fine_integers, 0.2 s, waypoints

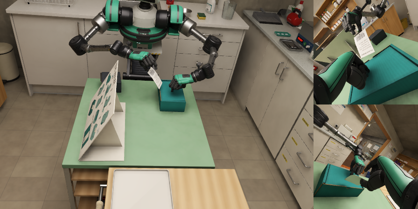R 523 53 989, 22 60 -77, 28 72 64, 15, tips 15 26 124, 15 69 126, 7 43 74, -10 40 66, -21 39 59. L 564 177 884, 1 -37 -93, -2 93 -37, 0, tips 21 -44 81, 18 -47 124, 6 -43 74, -10 -40 66, -22 -39 59. Base. Camera 1763 -23 1683, -80 8 -60, 3 100 9
52303,5318,98933,5157,28003,10191,1530,1465,2605,12401,1526,6938,12561,670,4332,7355,-997,3998,6577,-2103,3905,5938,56354,17661,88412,-275,30736,-5978,0,2137,-4443,8060,1752,-4686,12424,610,-4339,7425,-951,-4043,6595,-2242,-3866,5935,0,0,0

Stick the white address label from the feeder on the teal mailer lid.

52302,5301,98964,5153,28001,10196,1613,1469,2505,12412,1484,6938,12559,666,4359,7360,-1003,3987,6576,-2104,3914,5881,56401,15840,89183,-279,30723,-5973,0,2136,-4464,8072,1750,-4804,12492,609,-4339,7416,-953,-4040,6599,-2244,-3867,5927,10,-10,0
